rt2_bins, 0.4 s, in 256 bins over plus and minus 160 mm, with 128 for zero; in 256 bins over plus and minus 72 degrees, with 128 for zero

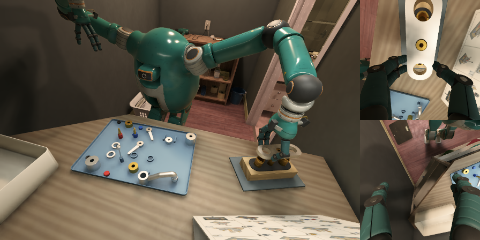R 291 -241 310, 0 0 -100, 0 100 0, 126, tips 0 -75 146, 12 74 147, -12 74 147. L 260 659 137, -3 3 -100, 77 64 0, 48, tips 0 33 145, 12 -32 147, -12 -32 146. Base. Camera 753 580 545, -67 -39 -63, -55 83 7

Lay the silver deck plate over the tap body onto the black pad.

0 128 128 128 128 128 128 0 128 128 128 128 128 128 128 128 128 128 127 108 128 128 128 188 128 128 128 128 128 128 128 128 128 128 128 128
